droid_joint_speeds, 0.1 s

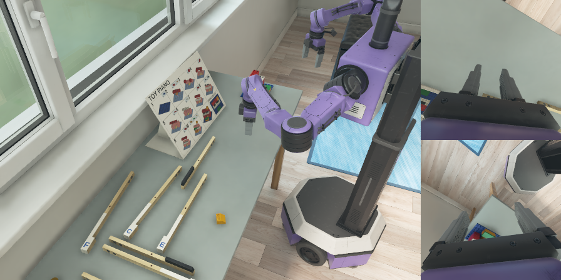R joints 111 65 76 134 -47 -105 40, 366 -196 901, 0 0 -100, -88 48 0, 94. L joints 133 93 39 131 -65 -101 99, 369 347 820, 1 -1 -100, -47 88 -2, 40. Torso joints 659. Base. Camera -211 1339 1763, 47 -59 -66, -79 -61 -1

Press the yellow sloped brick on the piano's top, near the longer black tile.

[-0.01, -0.01, 0.00, 0.00, -0.01, 0.01, 0.01, 0.00, -0.20, 1.02, 0.55, -0.20, -0.04, -0.64, -0.59, 0.57, 0.004, 0.000, 0.000, 0.00]
